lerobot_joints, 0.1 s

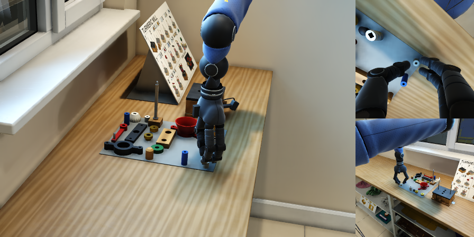R joints 99 9 -114 106 -66 2 56, 639 104 46, 0 0 -100, -64 77 0, 21, tips 0 -22 176, 15 21 178, -15 21 178. Torso joints 642. Base. Camera 261 1483 814, 29 -86 -42, -94 -35 6
{"j1.pos": 98.9, "j2.pos": 8.7, "j3.pos": -114.1, "j4.pos": 105.9, "j5.pos": -66.0, "j6.pos": 2.3, "j7.pos": 56.1, "grip.pos": 14, "thumb_x.pos": 0.0, "thumb_y.pos": -22.5, "thumb_z.pos": 176.3, "index_x.pos": 15.2, "index_y.pos": 21.1, "index_z.pos": 178.3, "middle_x.pos": -15.2, "middle_y.pos": 21.2, "middle_z.pos": 178.3, "t1.pos": 641.7, "forward.pos": 0.0, "left.pos": 0.0, "turn_left.pos": 0.0}

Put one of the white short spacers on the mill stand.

{"j1.pos": 97.6, "j2.pos": 8.6, "j3.pos": -114.7, "j4.pos": 105.3, "j5.pos": -65.4, "j6.pos": 1.0, "j7.pos": 55.6, "grip.pos": 14, "thumb_x.pos": 0.0, "thumb_y.pos": -22.8, "thumb_z.pos": 176.4, "index_x.pos": 15.2, "index_y.pos": 21.0, "index_z.pos": 178.1, "middle_x.pos": -15.2, "middle_y.pos": 21.4, "middle_z.pos": 178.6, "t1.pos": 641.7, "forward.pos": 0.0, "left.pos": 0.0, "turn_left.pos": 0.0}
